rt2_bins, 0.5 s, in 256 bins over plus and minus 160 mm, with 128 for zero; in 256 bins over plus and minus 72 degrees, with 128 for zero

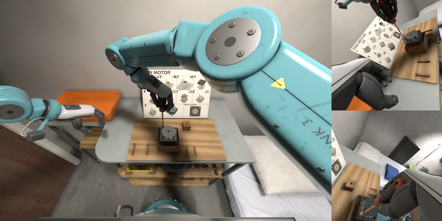R 458 13 262, 5 -4 -100, -40 -91 2, 18, tips 15 29 124, 23 62 125, 6 61 124. L 398 287 202, -1 -1 -100, -76 64 0, 31, tips 15 -24 124, 24 -70 125, 6 -70 125. Base. Head 0 47. Camera 143 0 576, 68 0 -73, 0 -100 0

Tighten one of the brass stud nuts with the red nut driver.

0 128 128 130 128 128 188 247 128 128 128 128 128 128 128 128 128 128 128 128 128 128 128 174 128 128 128 128 128 128 128 128 128 128 128 128 128 128
